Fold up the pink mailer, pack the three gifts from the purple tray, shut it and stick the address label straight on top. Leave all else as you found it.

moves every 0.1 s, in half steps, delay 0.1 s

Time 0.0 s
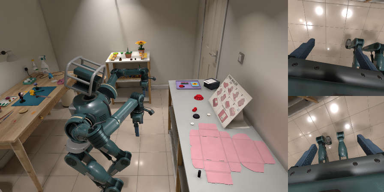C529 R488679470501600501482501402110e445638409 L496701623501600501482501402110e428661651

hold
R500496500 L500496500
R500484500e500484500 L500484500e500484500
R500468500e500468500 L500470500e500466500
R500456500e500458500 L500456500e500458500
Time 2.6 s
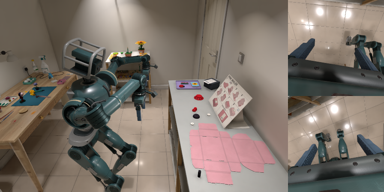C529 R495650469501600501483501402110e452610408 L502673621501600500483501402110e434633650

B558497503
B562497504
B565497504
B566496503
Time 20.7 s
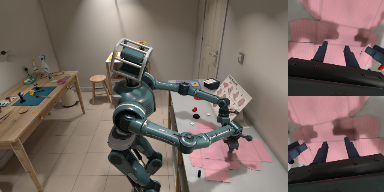C529 R624713459514596526489528405045e547659416 L629713495506595470483472406045e569659561

R401492464489500509500 L417492562513500504500
R389510470492500509500e448500421 L403512562510500507500
R389512473493500510500 L400514562510500507500
R387514473493500510500 L399514560510500507500e471500578
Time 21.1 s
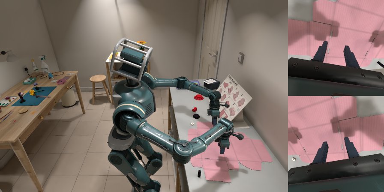C529 R605708451510598517487518403045e538657399 L613709508504598480484481403045e567657580

R387514473493500510500 L400514559509500508500e470498571
R389512473493500510500 L400514559509500508500
R397512474494500509500 L407514555510500507500
R435508484497500506500 L441508534
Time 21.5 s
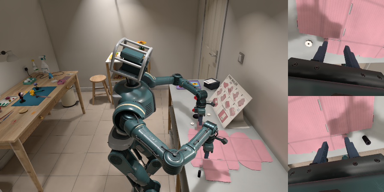C529 R581711445504599512486512402045e525657386 L592711521501599487485487402045e560657596

R476504496 L479504513
L499504501
R501502501499500501500
hold
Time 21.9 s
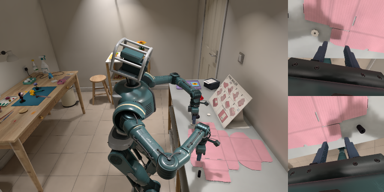C529 R573712443502599510485511402045e520657382 L585712525499599490485490402045e557657601

L500500500
R506500497500500500540 L507500501501500501540
R535502484500498500540 L538502507500498500540
R568504471500498500540 L569504512500498500540
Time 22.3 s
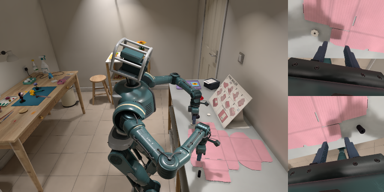C529 R573712443501600510485510402048e521657383 L585712526498599490485490402046e557657600

R580508461500500500540 L585510519500500500540
R575516455500500500534 L584514523500500500535
R563528447e519500515 L574528533
R550544446 L563544539
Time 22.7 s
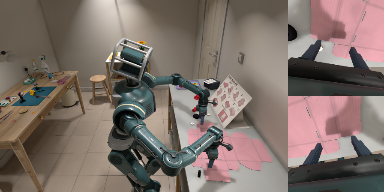C529 R588714435501599510486510401084e526658387 L602714530498599490486490402082e560658596

R536562454 L547562535e499518493
R522572469 L530570524e500518492
R511558486 L514556508
R504536501 L503534497
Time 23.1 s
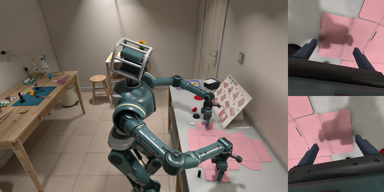C529 R597726426501599510486510401100e528661390 L612726537498599490486490401099e560661594

R502514510 L497514492
R500504511 L497506489
R500502514 L496504484
R502502516 L496502482
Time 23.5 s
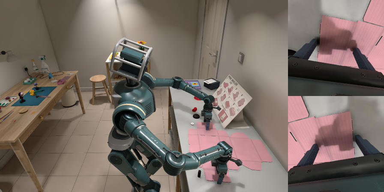C529 R597730426501600509486509401101e529663391 L613730536499600491486491401100e560663592

L497502486
R501500507
hold
hold
R500494506506500500500 L499496493493500501500
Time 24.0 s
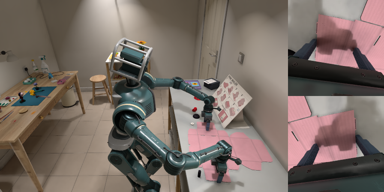C529 R597730428501600509486509401101e529663392 L612730535499600492486492401100e561663591

R500488506507500499500 L499488493490500502500
R500482506510498498500 L499482493490500502500
R501478507511498497500 L497480492489502500500
R501478507513500498500 L497478492487502502500
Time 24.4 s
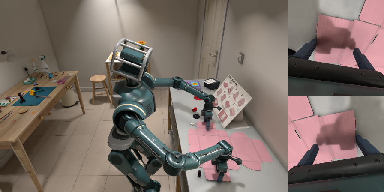C529 R597728428502599513486513402101e528663390 L612728535498599487487487402100e560663593

R500478508513500498500 L497478492487500502500
R500486508 L499486493490500502500
hold
L499498493
